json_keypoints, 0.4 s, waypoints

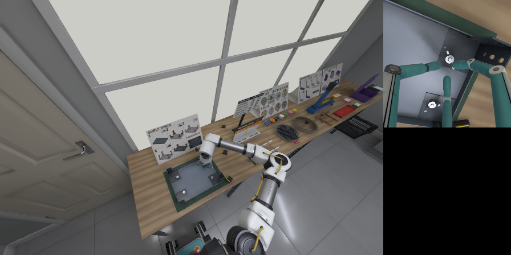R 504 -324 44, 11 -11 -99, -16 -98 9, 24, tips 0 -19 199, 16 9 200, -16 9 200. Base. Camera 164 -44 965, 59 -29 -75, -44 -90 0
{"arm": {"points": [491.1, -310.9, 162.8, 508.0, -302.7, 42.2, 500.9, -345.9, 46.3], "thumb": [0.0, -18.7, 199.3], "index": [16.0, 8.7, 199.5], "middle": [-15.8, 9.1, 199.8]}, "base": [0.0, 0.0, 0.000]}

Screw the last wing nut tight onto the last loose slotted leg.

{"arm": {"points": [496.3, -312.7, 163.0, 493.9, -309.1, 41.0, 524.0, -341.1, 47.6], "thumb": [0.0, -18.5, 199.7], "index": [16.4, 8.9, 199.6], "middle": [-16.1, 9.3, 199.9]}, "base": [0.1, 0.3, 0.000]}
